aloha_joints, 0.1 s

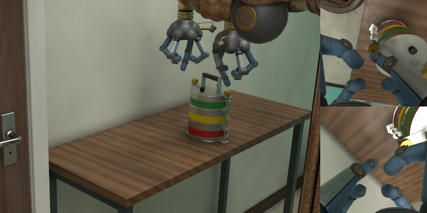R joints 52 84 -88 108 85 -94 -41, 656 -256 223, -1 0 -100, -12 99 0, 14, tips 0 0 179, 35 0 132, 0 34 132, -34 0 132. L joints -1 103 -103 113 97 -73 -9, 414 -194 226, 0 0 -100, 52 86 0, 17, tips 0 2 179, 34 0 132, 0 -35 132, -34 0 132. Torso joints 416. Camera -506 1327 711, 59 -74 -32, -77 -63 4
[-0.017, 1.793, -1.793, 1.977, 1.690, -1.281, -0.164, 0.09, 0.000, 0.002, 0.179, 0.034, 0.000, 0.132, 0.000, -0.035, 0.132, -0.034, 0.000, 0.132, 0.916, 1.461, -1.540, 1.886, 1.476, -1.638, -0.724, 0.07, 0.000, 0.000, 0.179, 0.035, 0.000, 0.132, 0.000, 0.034, 0.132, -0.034, 0.000, 0.132, 0.416]

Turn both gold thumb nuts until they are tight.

[-0.022, 1.813, -1.811, 1.978, 1.703, -1.259, 0.245, 0.08, 0.000, 0.001, 0.179, 0.035, 0.001, 0.132, 0.000, -0.035, 0.133, -0.035, 0.000, 0.132, 0.915, 1.471, -1.547, 1.888, 1.482, -1.629, -1.010, 0.07, 0.000, 0.000, 0.179, 0.035, 0.001, 0.132, -0.001, 0.035, 0.133, -0.034, 0.000, 0.132, 0.417]
